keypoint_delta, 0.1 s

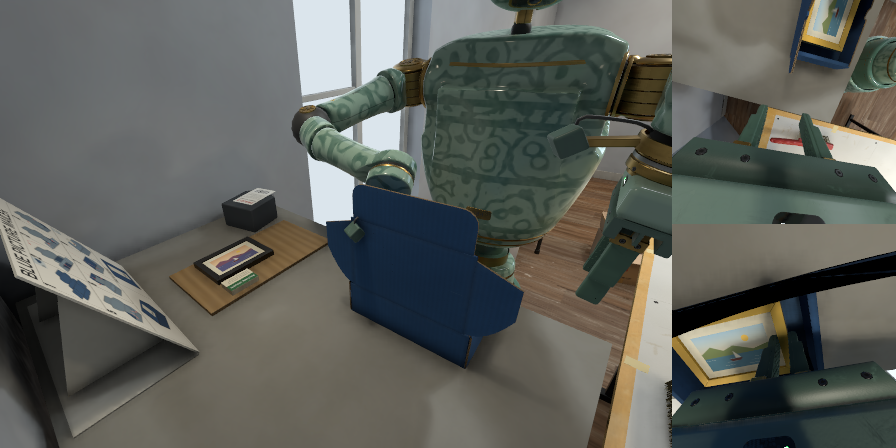R 83 409 532, 0 100 1, -76 -1 65, 13. L 268 234 286, -13 99 11, 64 -1 77, 45. Base. Camera 474, -3 48 88, 100 5 0

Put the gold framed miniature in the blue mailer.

R500525500491500508511501491 L500500500 B500500500
